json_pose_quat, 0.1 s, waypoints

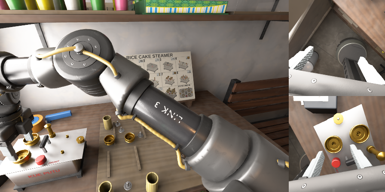R 581 119 176, 9 14 -99, 86 -51 1, 64. L 361 397 280, 0 0 -100, 10 -99 0, 110. Base. Head -34 32. Camera 125 -49 542, 70 -48 -52, -56 -83 0
{"right": {"position": [0.581, 0.119, 0.176], "rotation": [0.038, -0.866, -0.493, -0.076], "gripper": 0.064}, "left": {"position": [0.361, 0.397, 0.280], "rotation": [0.000, 0.999, 0.052, -0.002], "gripper": 0.110}, "base": [0.000, 0.000, 0.000], "head": [-0.600, 0.553]}

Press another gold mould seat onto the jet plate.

{"right": {"position": [0.579, 0.070, 0.188], "rotation": [0.027, -0.842, -0.535, -0.062]}, "left": {"position": [0.361, 0.396, 0.281], "rotation": [-0.001, 0.999, 0.047, 0.000]}, "head": [-0.591, 0.556]}
